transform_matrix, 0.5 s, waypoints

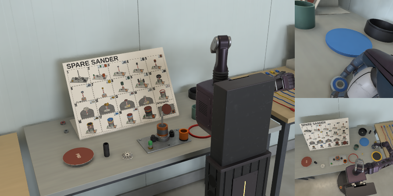R 391 -399 12, -24 41 -88, 87 49 -1, 16, tips 13 20 104, 13 59 105, 5 38 53, -8 34 48, -18 34 44. Base. Camera -1074 844 952, 83 -37 -42, -42 -91 -4
matrix: -0.433 0.870 -0.237 0.391 0.767 0.494 0.409 -0.399 0.473 -0.005 -0.881 0.012; gripper: 0.016; thumb: 0.013 0.020 0.104; index: 0.013 0.059 0.105; middle: 0.005 0.038 0.053; ring: -0.008 0.034 0.048; little: -0.018 0.034 0.044
base: 0.000 0.000 0.000

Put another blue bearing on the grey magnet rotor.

matrix: -0.452 0.856 -0.249 0.389 0.755 0.516 0.404 -0.385 0.474 -0.006 -0.880 0.038; gripper: 0.001; thumb: 0.013 0.026 0.103; index: 0.013 0.053 0.104; middle: 0.005 0.038 0.054; ring: -0.009 0.036 0.049; little: -0.018 0.034 0.043
